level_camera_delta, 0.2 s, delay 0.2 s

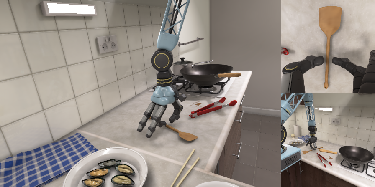R 72 373 686, 0 100 0, -83 0 -56, 22, tips 0 -24 158, 30 125 157, 0 22 160, -30 125 157. Camera 390, -4 31 95, 99 12 0

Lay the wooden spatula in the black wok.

R500510500500500500501t500500500i500500500m500499500r500500500
